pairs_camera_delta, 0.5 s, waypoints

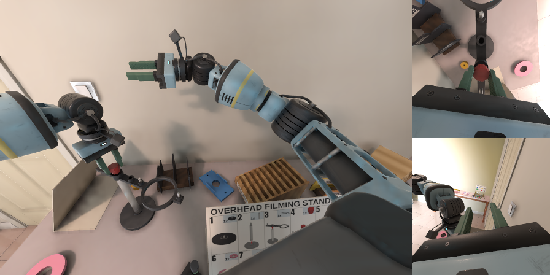R -215 -195 403, -99 8 -13, -14 -85 51, 40. L -314 99 465, 0 82 57, -55 48 -69, 33. Base. Head -21 35. Camera 655, 0 -82 -58

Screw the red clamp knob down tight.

R: position x=+0 y=+0 z=+0 rotation rx=+0.0 ry=+0.0 rz=-0.1 | L: position x=+0 y=+0 z=+0 rotation rx=+0.1 ry=+50.2 rz=+34.9 grip=-5 | base forward=+0 left=+0 turn_left=+0.0
